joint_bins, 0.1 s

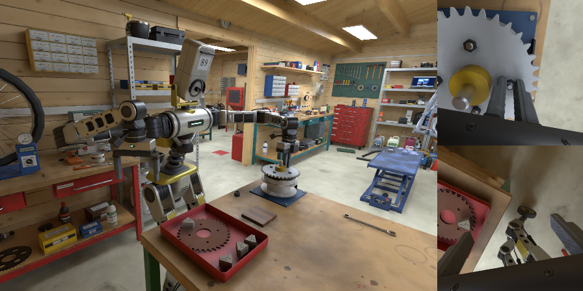R joints 98 107 -73 125 -77 111 80, 239 -437 212, 0 0 -100, -86 -51 0, 110. L joints 93 39 -90 84 -88 92 25, 510 203 130, 0 0 -100, 35 94 0, 12. Torso joints 422. Base. Camera 826 -851 500, -54 80 -26, 82 57 3

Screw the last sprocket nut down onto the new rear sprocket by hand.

128 128 128 128 128 128 128 254 127 128 129 128 127 129 83 0 128 128 128 128
